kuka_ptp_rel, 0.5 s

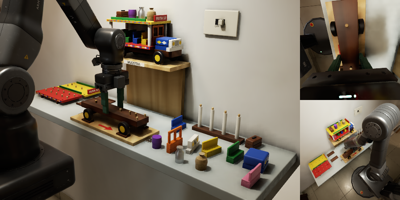R joints -9 30 113 0 38 -80, 415 -12 871, 0 0 -100, 100 -2 0, 56. Torso joints 433. Base. Camera -253 -732 1222, 73 61 -32, 64 -77 1

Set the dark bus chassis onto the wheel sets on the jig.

PTP_REL {A1 0.04, A2 0.72, A3 0.28, A4 0.00, A5 -1.00, A6 -0.05}
GRIP(45.6)
